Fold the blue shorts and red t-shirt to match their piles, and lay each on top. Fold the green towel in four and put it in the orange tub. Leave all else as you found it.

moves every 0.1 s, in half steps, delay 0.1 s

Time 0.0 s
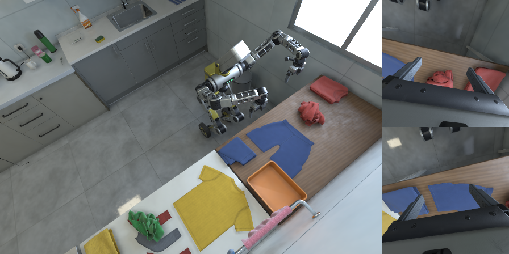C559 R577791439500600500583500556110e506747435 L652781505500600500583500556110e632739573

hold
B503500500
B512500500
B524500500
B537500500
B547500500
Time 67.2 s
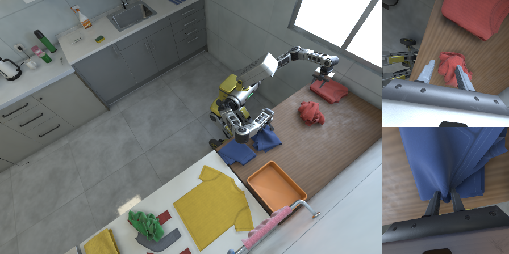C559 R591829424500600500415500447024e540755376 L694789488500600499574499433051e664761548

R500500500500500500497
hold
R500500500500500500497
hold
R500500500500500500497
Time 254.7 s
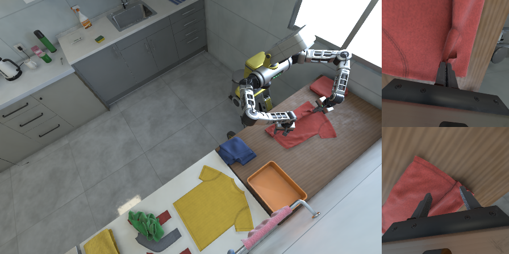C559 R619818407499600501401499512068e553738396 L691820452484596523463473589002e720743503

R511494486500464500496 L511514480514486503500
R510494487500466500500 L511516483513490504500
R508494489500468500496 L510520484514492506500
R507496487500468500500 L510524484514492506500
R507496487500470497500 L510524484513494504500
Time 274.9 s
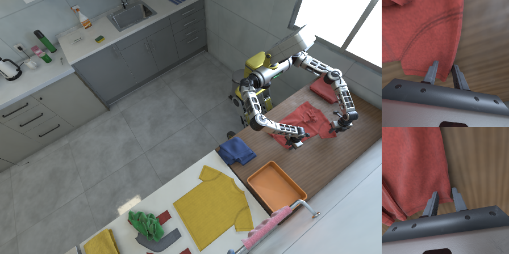C559 R633835387500600500544500410033e567752395 L717835412501600500600499500035e705760480

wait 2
R500502500 L500502500
R500506500 L500506500500502503500
R500508500 L500510500
R500508500500500500496 L500508500500500500494
R499508501 L499510501
R499508501500500500492 L499512501501500499492
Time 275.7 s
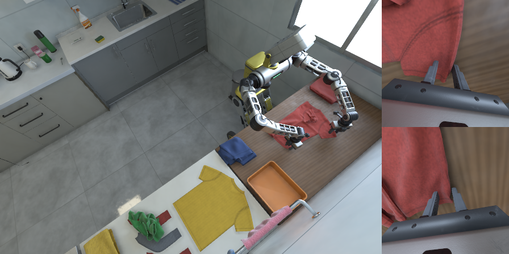C559 R633836387500600500544500410029e567753395 L717836412500600500600500499029e705761480

hold
R499508501500500500497 L499510501501500499497
hold
R499508501500500500494 L499510501501500499494
R497508503
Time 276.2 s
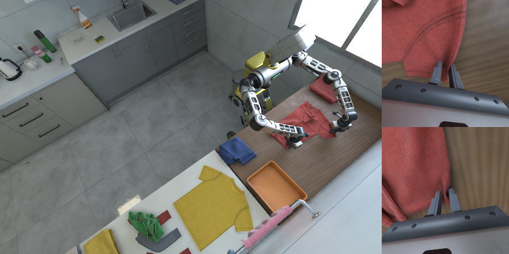C559 R633836388500600500544500410019e567753395 L716836411500600500600500499018e705761480

R497508503500500500497 L499512501500500500497
hold
R497508503501500501497 L499510501501498499497
hold
R497508503 L497510503
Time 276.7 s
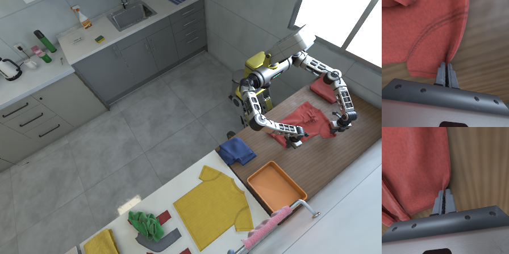C559 R633836388501600500544500410004e566753395 L716836411500600500600500499004e705761480

hold
R497508506 L496510501
hold
hold
hold
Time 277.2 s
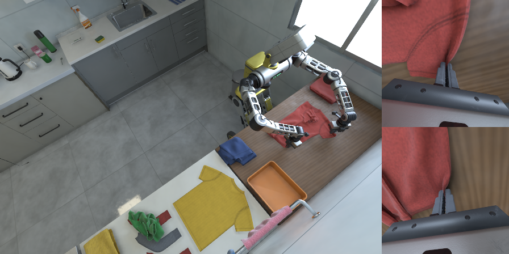C559 R633836389500600500544500410004e566753395 L715836411501600500600499500004e705761480

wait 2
R497502503499500499500 L496498504500506500500
R497496503496500499500 L494486506499512499500
R497490503494500497495 L496472507497514497500
R497486503493500496500 L494462508496516499500
R497484503492498494500 L494460508496518499500
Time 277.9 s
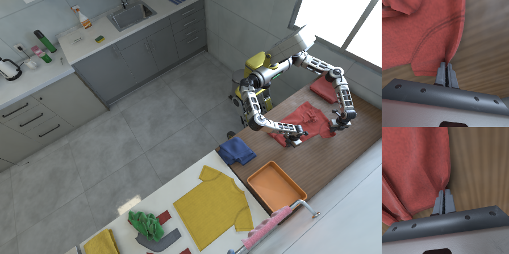C559 R632834389502600497544496410003e565752395 L714832413502600498600498492003e708758482

R499484504492498494500 L494462511497518497500
R499484504492500494500 L492464514497518497500
R497486503492500494500 L489468517496518496500
R497488503492498494500 L487468521494520494500
R497490506492498494500 L486470525494522494500
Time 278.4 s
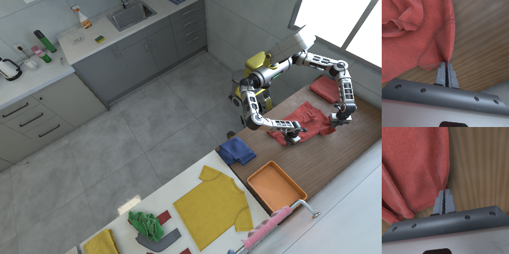C559 R631830390508599489544486411003e561749394 L712822416505600494597494475003e713752489

R496492507492498494500 L483470528494522494500e520472537
R496492507492498494500 L480474531494520494500e517472534
R494492508490500493500 L480478531496520493500
R494492508489500494500 L480482531496522493500
R494492508490498496500 L482486533496522493500
